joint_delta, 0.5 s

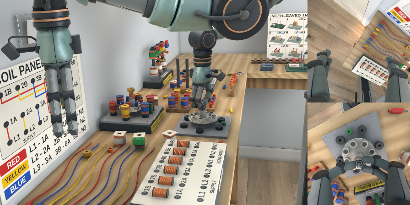R joints -48 29 118 20 -67 -26, 159 -331 875, 1 1 -100, 76 65 1, 11, tips 0 -15 129, 12 14 131, -12 13 131. L joints 40 -13 69 -11 -109 95, 598 130 1081, 0 0 -100, 0 -100 0, 126, tips 0 75 145, 12 -74 147, -12 -74 147. Torso joints 915. Base. Camera 573 731 1288, -21 -92 -32, -97 24 -5

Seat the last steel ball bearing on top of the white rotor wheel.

R521471455492517469489t500525479i500476484m500477483 L503499495499501501500 T499 B500500500
